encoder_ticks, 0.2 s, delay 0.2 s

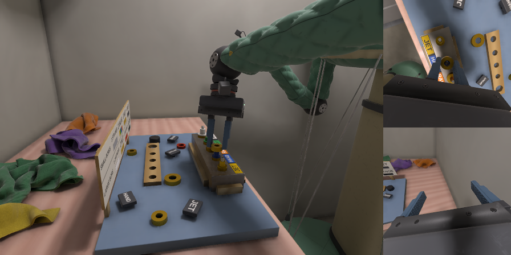R joints -6 8 -24 141 -26 -70 5, 594 -126 300, 93 -6 -37, 7 -94 34, 110. L joints 44 67 -73 120 48 -88 133, 573 415 108, 7 28 -96, 97 -23 0, 29. Torso joints 886. Camera 577 941 322, 11 -94 -31, -99 -12 1
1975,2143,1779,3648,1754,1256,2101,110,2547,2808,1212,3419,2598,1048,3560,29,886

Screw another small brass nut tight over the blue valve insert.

1975,2143,1779,3648,1754,1256,2102,110,2535,2800,1208,3405,2584,1061,3560,21,886
